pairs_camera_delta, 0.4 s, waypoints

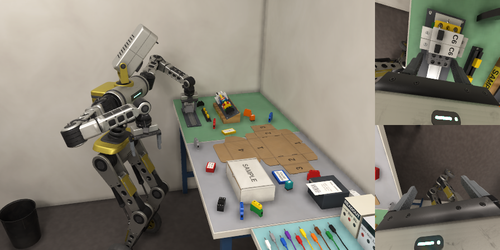R -182 109 1440, 4 90 44, -89 23 -39, 110. L 13 -106 2180, 1 79 62, 99 -11 12, 69. Base. Camera 896, -4 -90 -44

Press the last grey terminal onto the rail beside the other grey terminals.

R: position x=+0 y=+0 z=+0 | L: position x=+0 y=-25 z=-13 rotation rx=-1.6 ry=+0.3 rz=-0.5 | base forward=+0 left=+0 turn_left=+0.0
